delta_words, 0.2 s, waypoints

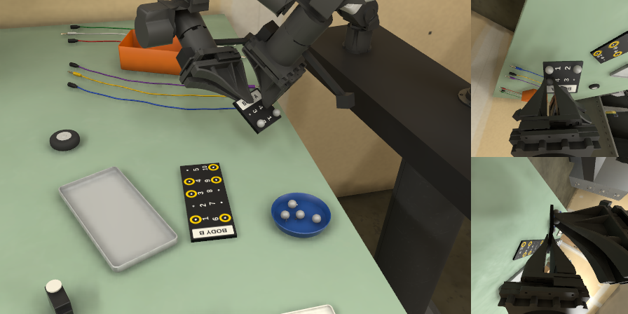R 35 465 787, 45 53 -72, 44 -83 -33, 5. L 77 468 787, -45 83 33, -57 2 -82, 13. Camera 563, 2 60 80, 100 -3 0

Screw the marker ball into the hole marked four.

R right 0 tipaway 0 close 5 L right 0 tipnear 1 cw 2 tipleft 1 close 2
